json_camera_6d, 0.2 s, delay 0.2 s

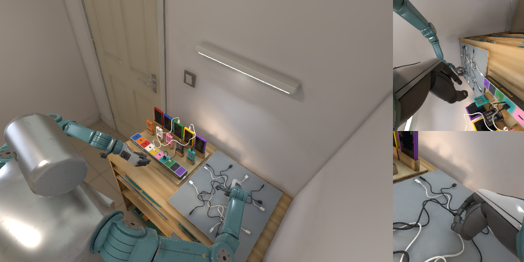R 166 319 1092, -30 55 78, 57 -55 61, 0, tips 18 37 106, 19 54 108, 7 45 63. L -241 133 992, 54 9 84, -65 -58 49, 11, tips 15 -28 124, 15 -64 126, 6 -44 74. Base. Camera 1843, 9 -70 -71
{"right": {"position": [0.166, 0.319, 1.092], "rotation": [-0.765, -0.628, 0.145, 0.568, -0.551, 0.611], "gripper": 0.000, "thumb": [0.018, 0.037, 0.106], "index": [0.019, 0.054, 0.108], "middle": [0.007, 0.045, 0.063]}, "left": {"position": [-0.241, 0.133, 0.992], "rotation": [-0.532, 0.807, 0.254, -0.652, -0.583, 0.485], "gripper": 0.011, "thumb": [0.015, -0.028, 0.124], "index": [0.015, -0.064, 0.126], "middle": [0.006, -0.044, 0.074]}, "base": [0.000, 0.000, 0.000]}

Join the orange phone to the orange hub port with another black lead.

{"right": {"position": [0.168, 0.297, 1.066], "rotation": [-0.795, -0.603, 0.071, 0.500, -0.583, 0.640], "gripper": 0.000, "thumb": [0.021, 0.060, 0.090], "index": [0.024, 0.033, 0.091], "middle": [0.007, 0.045, 0.063]}, "left": {"position": [-0.237, 0.140, 0.992], "rotation": [-0.519, 0.807, 0.283, -0.639, -0.586, 0.498], "gripper": 0.002, "thumb": [0.015, -0.033, 0.124], "index": [0.016, -0.056, 0.126], "middle": [0.006, -0.044, 0.074]}, "base": [0.000, 0.000, 0.000]}
